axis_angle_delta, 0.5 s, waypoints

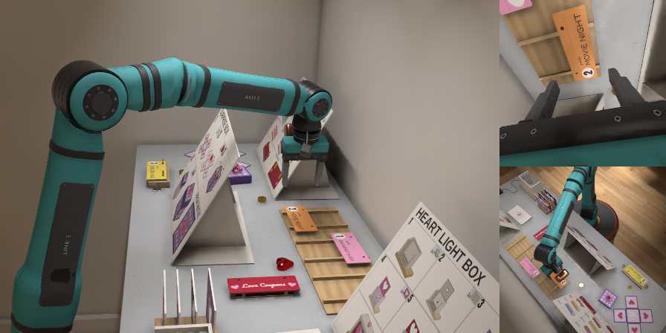R 743 168 118, 3 13 -99, -97 23 0, 75. Base. Camera 45 -1157 727, 36 86 -36, 93 -37 3

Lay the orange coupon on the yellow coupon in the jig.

position: 0.1 -0.9 -9.3; rotation: -0.97 0.22 -0.13 0.1
base: 0.0 0.0 0.0
